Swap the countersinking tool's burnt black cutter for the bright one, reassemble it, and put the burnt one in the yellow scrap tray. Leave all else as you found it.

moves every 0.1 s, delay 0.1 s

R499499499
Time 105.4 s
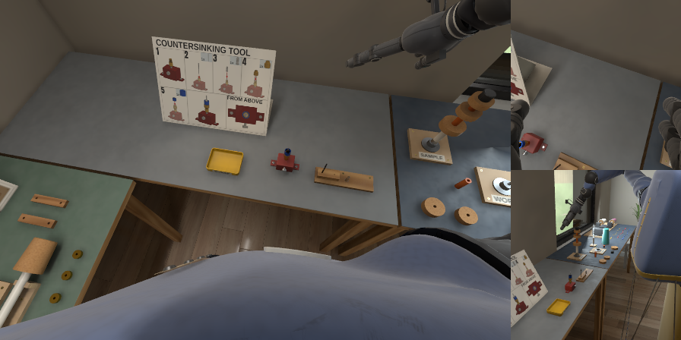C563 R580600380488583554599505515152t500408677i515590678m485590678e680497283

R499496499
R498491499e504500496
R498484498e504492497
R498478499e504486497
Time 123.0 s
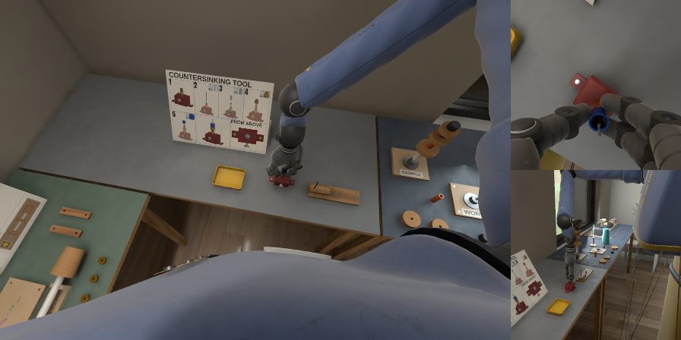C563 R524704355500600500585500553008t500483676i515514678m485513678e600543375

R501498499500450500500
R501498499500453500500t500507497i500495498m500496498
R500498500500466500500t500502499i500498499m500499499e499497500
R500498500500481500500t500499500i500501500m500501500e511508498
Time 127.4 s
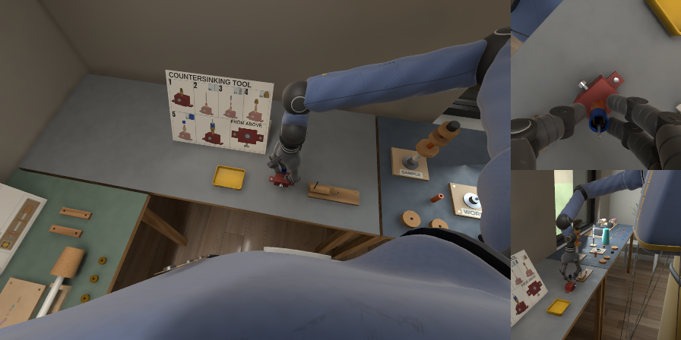C563 R525704355500600500461500592022t500477677i515522678m485521678e626583357

R499499498500522500500t500505500
R499499498501510499500t500505500i500495500m500495500
Rt500501500i500495500m500499500
R498498499500500500500t500502499i500499499m500498499
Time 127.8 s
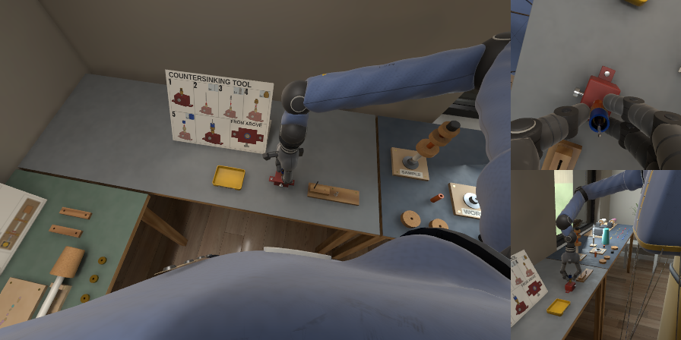C563 R525704354500600500489500599012t500482677i515517678m485517679e626584357

Rt500505497i500497498m500495498
R499499499t500509496i500495497m500493497
Rt500507498i500496499m500494498
R499498499500495500500t500506498
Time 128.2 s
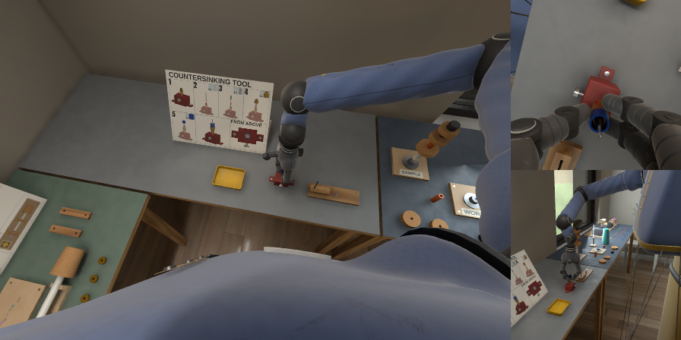C563 R525704354500600500489500599010t500483676i515516677m485517678e626584357

R499498500500489500500i500496499
R499498500500475500500e501492502
R500498500500461500500t500507497
R500498500500454500500t500509497i500495498m500494498
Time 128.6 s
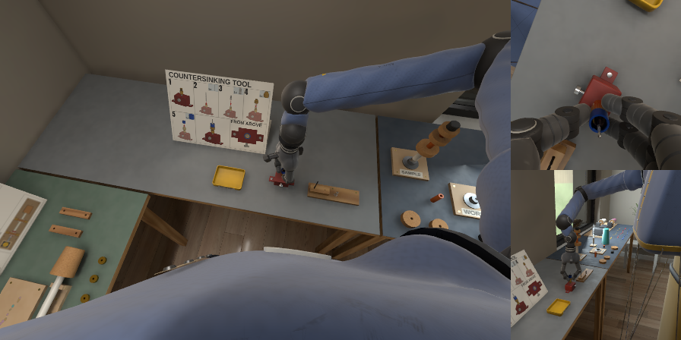C563 R525704355500600500463500593010t500483676i515515678m485516678e625582358

R500498500500452500500t500510496e500492502
R499498500500452500500
R499498501500451500500e499489504
R499498501500451500500
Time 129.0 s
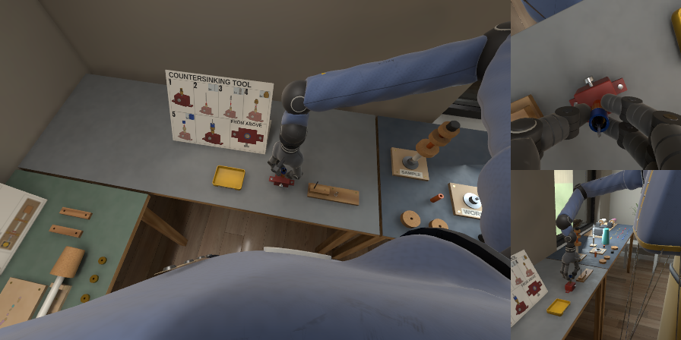C563 R525704355500600500412500547010t500483676i515515677m485516678e625579359

R498498501500452500500
R498498501500452500500e499491503
R498498501500451500500
R497498500500452500500e498490504
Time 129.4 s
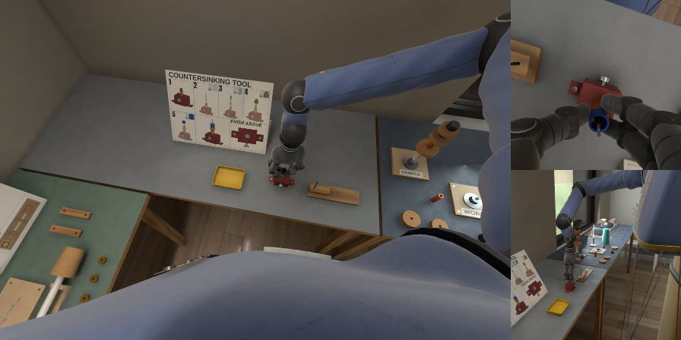C563 R525704356500600500403500477009t500483676i515515677m485515678e623575361

R497498500500452500500
R497498500500452500500e498490504
R497498500500451501500
R497498499500451501500e497487504
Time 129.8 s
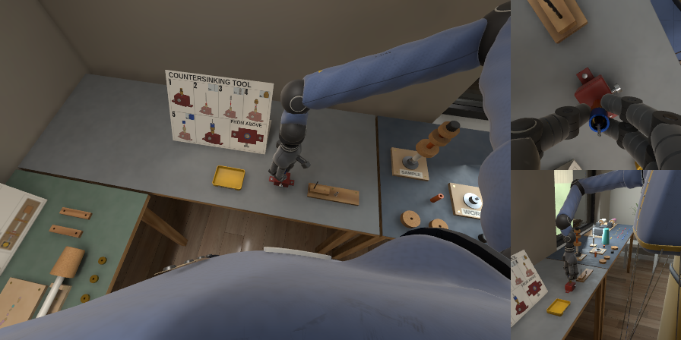C563 R525704356500600500441500419009t500483676i515515677m485515678e621571363

R497498499500450500500
R496498499500449500500
R496498498500450500500
R497498498500450500500e495488505
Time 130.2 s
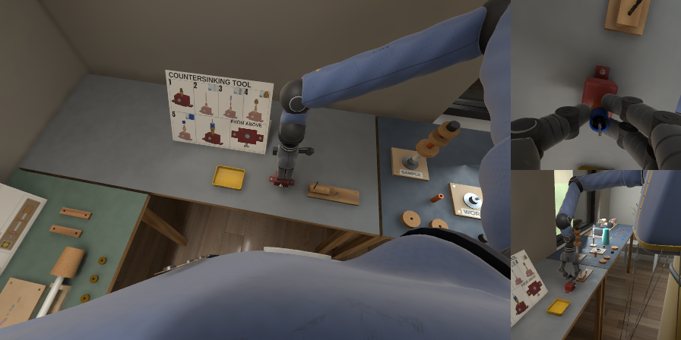C563 R524704356500600500511500401009t500484676i515516677m485516678e618567365

R497498497500449500500
R497498497500449500500
R498498497500450500500i500494498m500493498e496488504
R499498497500450500500
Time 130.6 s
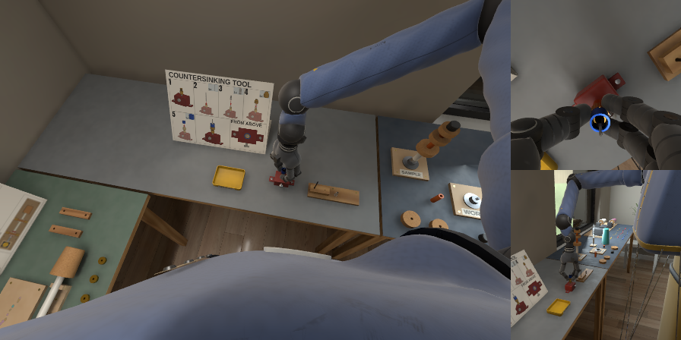C563 R524703356500600500576500435009t500484676i515516678m485516678e615561368

R499498497500450500500
R499498497500450500500e496489503
R499498497500449500500
R500498498500449500500e496487503
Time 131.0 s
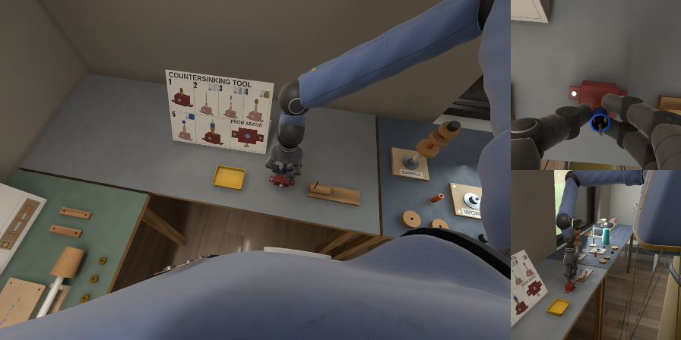C563 R524703355500600501600500503009t500484676i515516678m485516678e611556370

R500498498499450500500
R500498498500450500500
R501498498500450500500e494485504
R501498499500450500500
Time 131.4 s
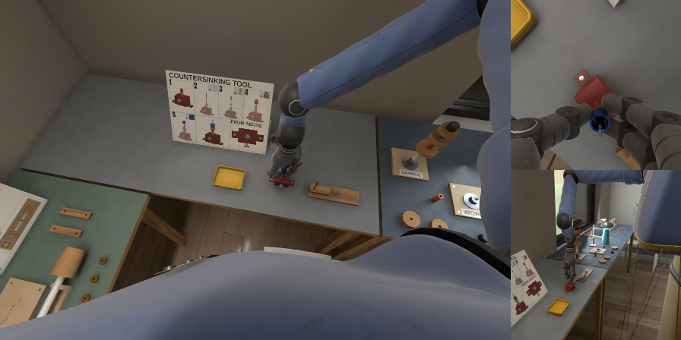C563 R524704354500600500571500570009t500484676i515516677m485516678e608551372

R500498499500457500500t500505498i500497499m500496498e497492501
R500498499500472500500t500501500i500500499m500500499e509506496
R500498500500486500500t500499500i500502500m500502500e512511494
R500498499500494500500t500498499i500503500m500503500
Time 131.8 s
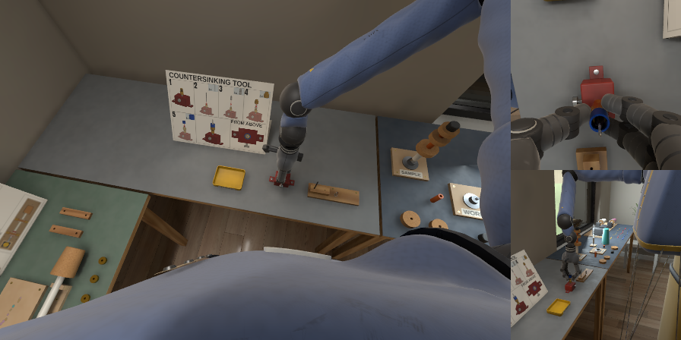C563 R525703354500600500526500597011t500483677i515516677m485516678e609551372

Rt500497499i500504500m500504500
Rt500498499i500504500m500504500
Rt500497500
R499499499500503500500
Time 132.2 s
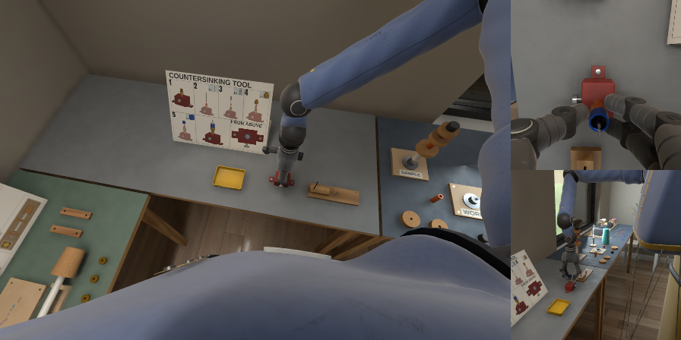C563 R524704354500600500523500597018t500479676i515520677m485521678e609552372

R499499500500509500500t500498501
R499499500500519500500i500500501
R498498500500535500500
R497499499500546499500
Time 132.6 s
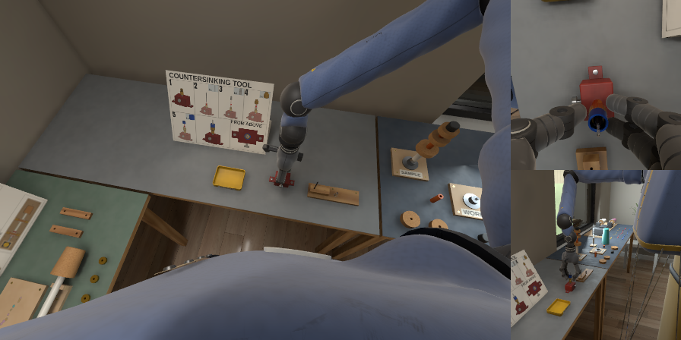C563 R524704355500600500543500590022t500477677i515521678m485522678e611554370

R498499499500550499500
R498499500500550500500e510513494
R498499500501551500500
R499499500501551500500
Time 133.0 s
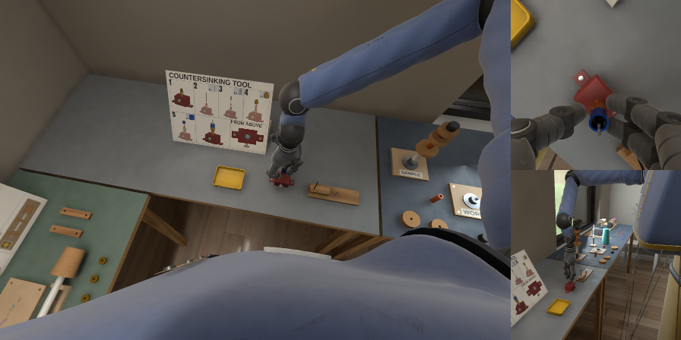C563 R524703355500600500592500538022t500477677i515521678m485522678e614560369

R499498501500550500500e510510494
R499499500500550500500
R499499500500551500500
R500499500500551499500e509512494
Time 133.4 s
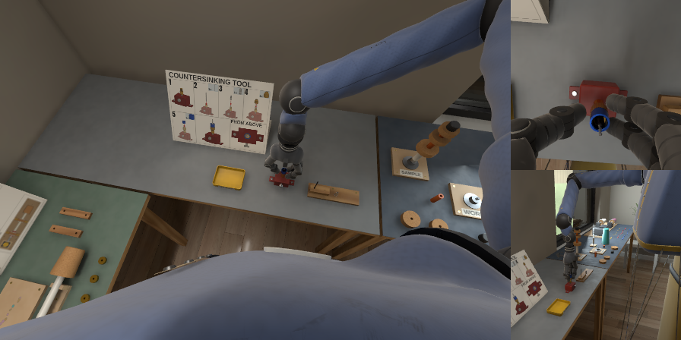C563 R524703355500600500594500465022t500477677i515521678m485522678e617565366

R500499500500550499500
R499499500501550500500e507508495
R500499499501550500500
R500499499500550500500
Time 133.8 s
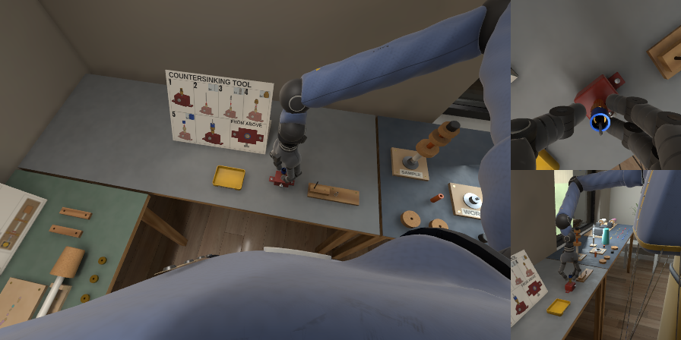C563 R524703356500600500545500411022t500477677i515521678m485522678e620568364

R501499499500551500500
R500499499500550500500e507509494
R500499498500549499500
R500499499500548499500
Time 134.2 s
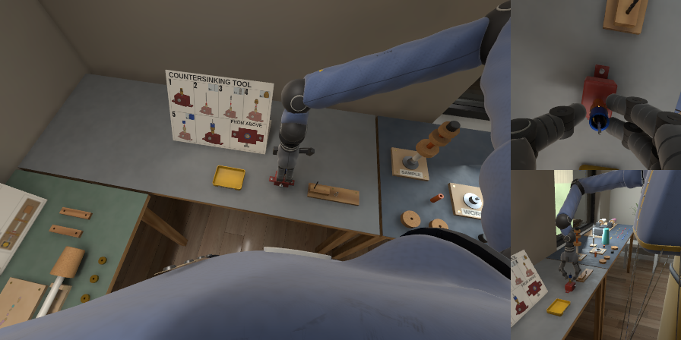C563 R525703356500600500473500404022t500477677i515521678m485522678e622573362

R500499499500548500500e508509493
R500499498500548500500
R500498498501548500500
R500499497500549500500e506508494
